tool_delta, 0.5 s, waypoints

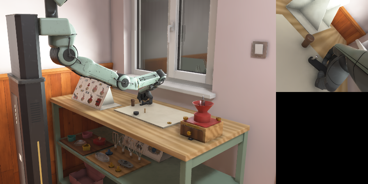R 55 564 2001, 5 99 10, -78 -3 62, 13, tips 22 33 129, 24 78 130, 8 53 90, -13 48 80. Base. Camera 573, 0 23 97, 100 0 0

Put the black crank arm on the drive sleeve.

R500500502500500500487t502516493i503485494m500500494r500500495 B500500500
